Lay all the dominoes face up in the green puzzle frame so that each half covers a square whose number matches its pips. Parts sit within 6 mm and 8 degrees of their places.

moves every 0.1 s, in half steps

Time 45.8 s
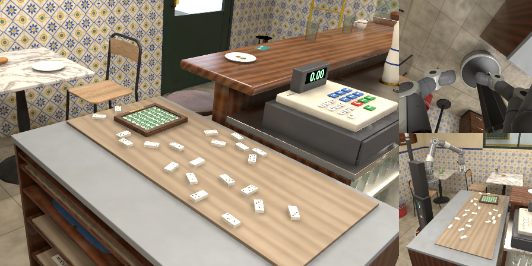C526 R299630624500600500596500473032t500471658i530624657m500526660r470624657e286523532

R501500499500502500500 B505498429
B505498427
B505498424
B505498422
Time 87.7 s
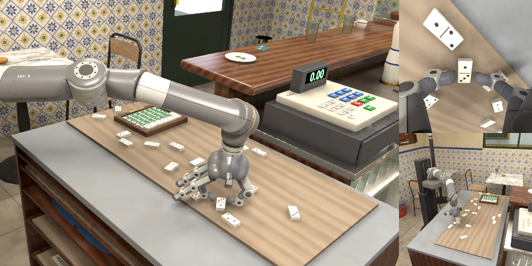C526 R527679504494599511401492510028t500473658i530624657m500524660r470625657e435599514

R499512499t500502499i500498502m500497498r500498502
R500504500t500502500i500501500m500497500r500500501
Rt500503500m500495500
Rt500503500m500496501
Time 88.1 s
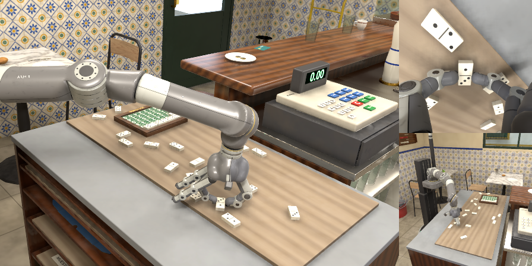C526 R527680504494599511401493510020t500476658i530625656m500520660r470624657e435600514

Rt500504500m500495500
Rt500500499i500498501m500498499
Rt500502498i500496504m500495497r500498502
R500500500i500493506r500494505
R500490500t500504499i500492506m500495498r500492506
R498478504501498499500t500503499i500492506r500492506
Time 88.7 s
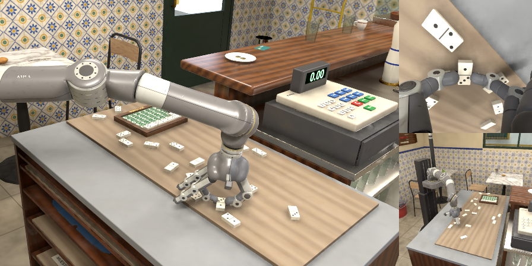C526 R527679504494599511401493510018t500477658i530621661m500518660r470620661e435599514

R491468526502480496500i500492506r500492506
R481466554502458493500i500492505r500492505e479454572
R470466590502434487500i500492505r500493505
R461472612502416485500i500493504
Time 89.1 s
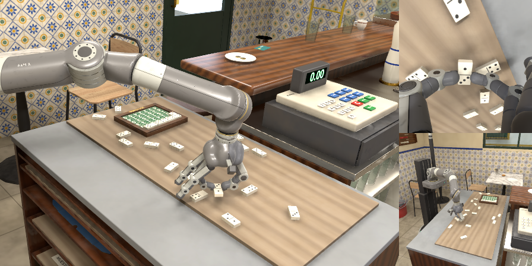C526 R525673512496599511401497487018t500477658i530610668m500518660r470610669e431588529

R456480622501408483500i500495503r500496502
R457490621498406483500r500498501
R459494619497406484500
R459494619497406484500r500499500
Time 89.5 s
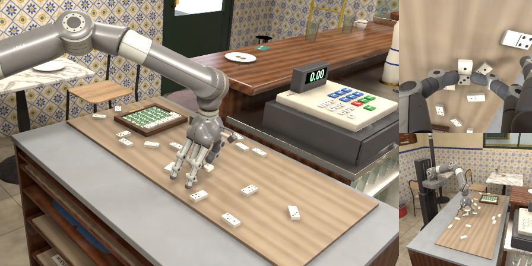C526 R514669542502599511442510419018t500477658i530604671m500518660r470606671e418574547

R460492621497406484500
R459492622495408486500
R459492622494408484500e454472541
R459494619494408484500i500501500r500501500e455478537
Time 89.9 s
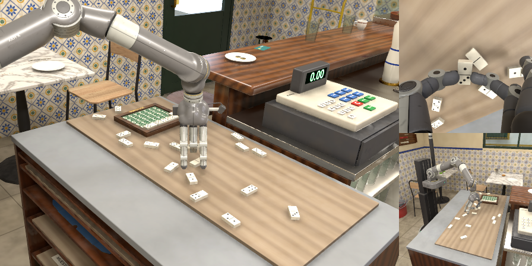C526 R505668570507599510512509401018t500477658i530604671m500518660r470604671e407566557

R459492622492408485500
R460492621491408484500
R460494621491408484500
R457496621488408484500
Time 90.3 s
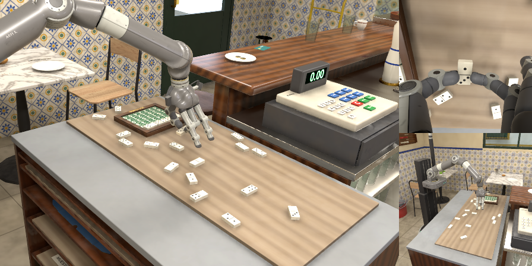C526 R497667594511599510569499428018t500477658i530605671m500518660r470605671e399563564

R459496622488408484500
R457498623487408485500
R459500622485408484500
R459502622485410484500
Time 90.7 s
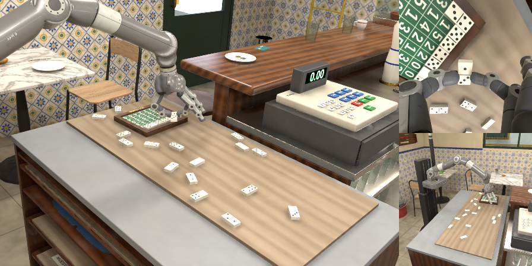C526 R487666625517598510598483502018t500477658i530605671m500518660r470605671e394566570

R457502621483410483500
R459504617483412483500
R464506596485428486500
R476506567489450491500
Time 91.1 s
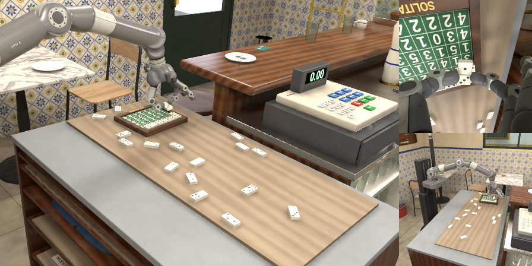C526 R479667648522597510578477559018t500477658i530605671m500518660r470605671e392576578

R489504533496474496500
R498502510
hold
hold
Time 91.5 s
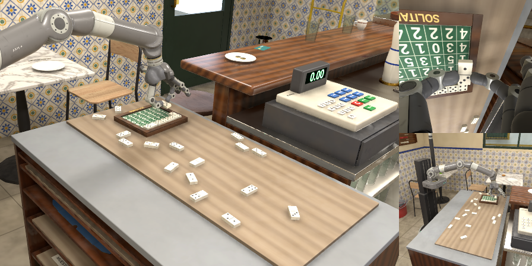C526 R476667654523597510566477572018t500477658i530605671m500518660r470605671e392580579

R501512499500500503500t500502499m500497499
R501524499498498504500i500501499r500501499
R503528497i500503498r500503498
R501524499i500504497m500498499r500504497
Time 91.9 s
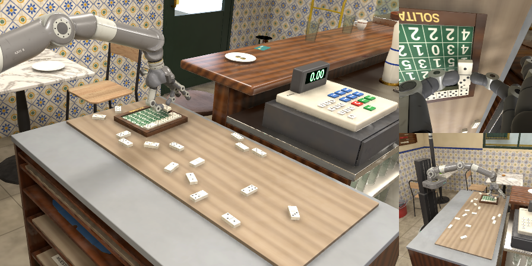C526 R477672654521597510565479573018t500477658i530606671m500518660r470606671e394583579

R501516499t500501499i500505497r500505497
R506510500i500503498r500503498
R506506500t500501500i500499501m500499500r500499501
Rt500499500i500497502m500501500r500497502
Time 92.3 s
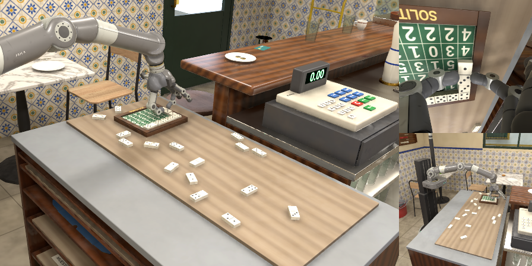C526 R478674654521597510565478573018t500477658i530610668m500518660r470610668e395586579

R500500500t500498500m500502500
Rt500496500i500498501m500503500
R500500500t500498500i500505497m500504500r500505497
Ri500511492r500511492
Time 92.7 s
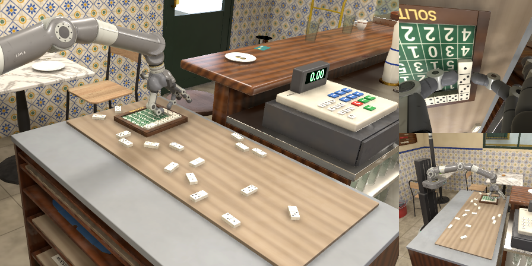C526 R478675654521597510565478573023t500475658i530608670m500521660r470608669e395586579

R500496500i500514490r500513490
R500486500i500511491r500511491
R502476496t500497500i500507494m500504500r500508494
R506478473500504503500i500504496
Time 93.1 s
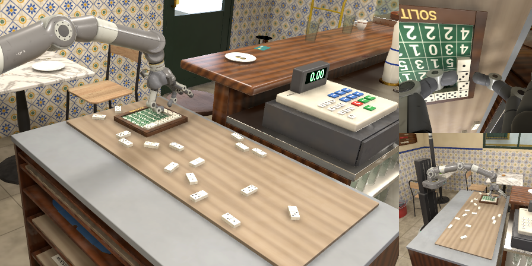C526 R478673654521597510565478573025t500475658i530621660m500523660r470621660e395584579

R513482446500508503500r500502498
R521484415501510504500e497432479
R525486392501512507500i500501499r500501499e501430467
R530488383500516506500r500505496e510434457
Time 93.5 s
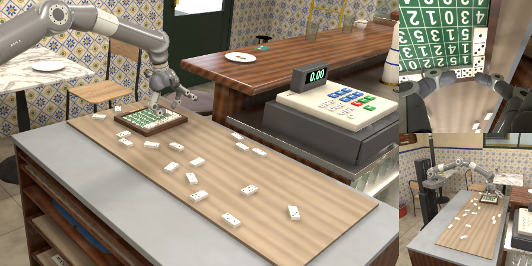C526 R481669640519598509570480568031t500472658i530624657m500526660r470621661e394570573

R531490381500516506500r500505496e513442454
R527492383500514506500
R527492383500514506500
R528494384498516507500
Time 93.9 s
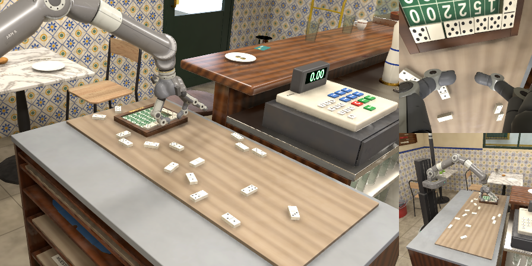C526 R488666610516598508579482558031t500472658i530624657m500526660r470624658e397558563

R530498383498516507500
R528500384500514506500
R528500384500514506500
R530502383498516504500
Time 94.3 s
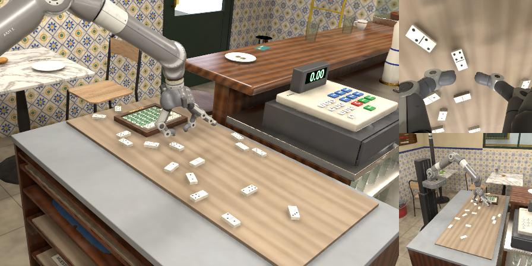C526 R495666583512599506586486549031t500472658i530624657m500526660r470624658e403553552

R530506383498516504500
R528506384498514507500
R528508384498516507500e528508462
R530512383498516504500e528510462
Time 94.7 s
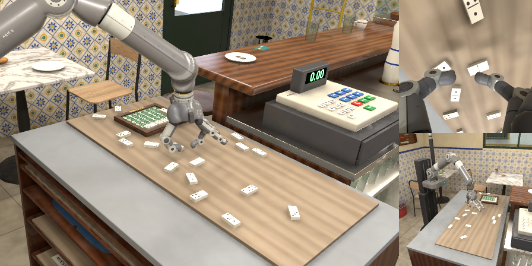C526 R501668557509600504592490538031t500472658i530624657m500526660r470623658e409553542

R528512387498514504500e529512458
R523510408498512504500
R515512436500508503500
R508508469
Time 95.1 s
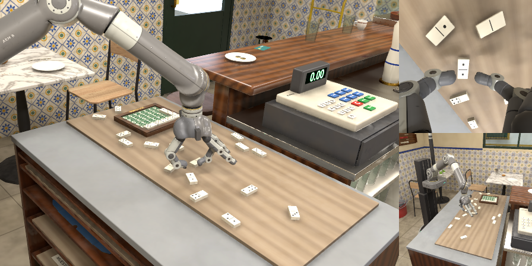C526 R506671537506600503595493530031t500472658i530624657m500526660r470623658e415555534

hold
R500498500
hold
R500504500
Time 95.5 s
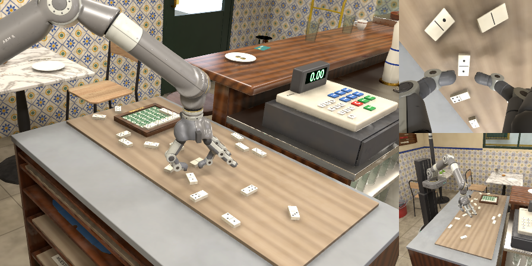C526 R506671536506600503595493529031t500472658i530624657m500526660r470623658e415555534

R499518501500502500500
R499534501
R500538500
R500530500t500504500m500495500
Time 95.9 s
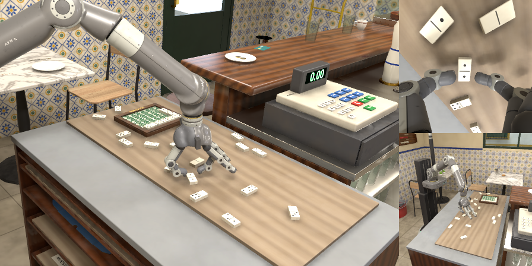C526 R506677536506600502596494529031t500472658i530624657m500526660r470623658e417558534

R500518500t500507500m500493500
R499510501t500502499i500498502m500497498r500500499
R499506501t500502500i500501500m500497500r500501499
Rt500503500m500495500
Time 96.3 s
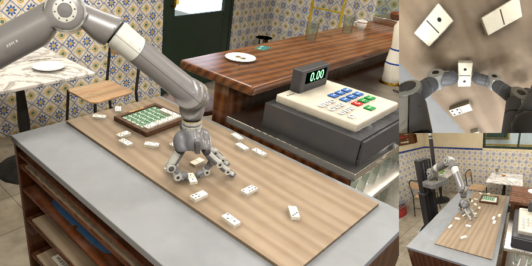C526 R506680536506600502596493529023t500475657i530624657m500521659r470621660e417560534

Rm500496501
Rt500504500m500495500
Rt500500499i500499501m500498498r500502498
Rt500501498i500496504m500495497r500499501
R500500500i500492507r500495504
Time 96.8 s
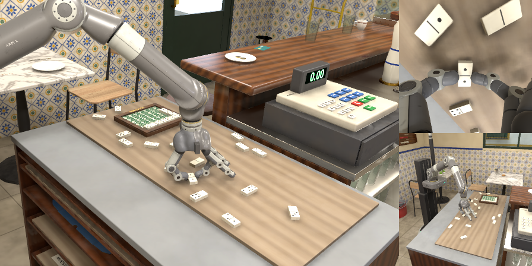C526 R506680536506600503596493529019t500477658i530625657m500519660r470622660e417560534

R500490500t500504498i500492507m500495498r500494505
R500476503t500503499i500492506m500496499r500493505
R493466525500496500500i500494505r500494505
R484462554500492500500
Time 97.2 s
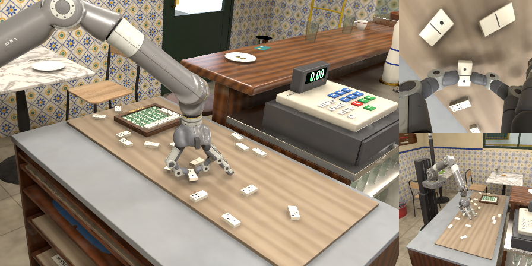C526 R506675538506600503595493530018t500477658i530615665m500518660r470614666e416557535

R476470588500488497500i500495503r500495503
R469482613500484497500i500498502r500498501
R467486623501482499500
R469486621501482499500i500497502r500497502
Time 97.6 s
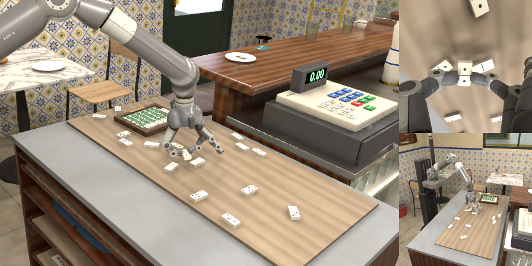C526 R499670561507600504591491540018t500477658i530612668m500518660r470610668e409554543

R470486620503482497500i500499501e473502548
R467486623503484497500
R466488621501484499500
R467490620503482497500i500503498
